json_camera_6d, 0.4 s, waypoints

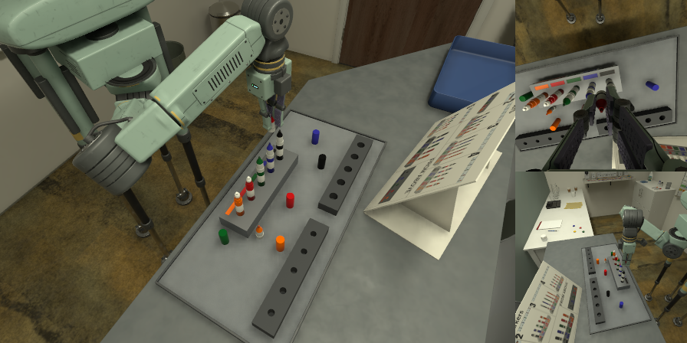R 31 -121 744, 6 61 79, 69 -60 41, 14. Base. Camera 707, -5 -62 -78
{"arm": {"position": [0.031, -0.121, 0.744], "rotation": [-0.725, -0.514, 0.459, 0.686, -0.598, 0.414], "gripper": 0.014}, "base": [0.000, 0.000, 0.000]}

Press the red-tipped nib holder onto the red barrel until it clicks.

{"arm": {"position": [-0.018, -0.032, 0.692], "rotation": [-0.725, -0.515, 0.458, 0.687, -0.593, 0.420], "gripper": 0.007}, "base": [0.000, 0.000, 0.000]}
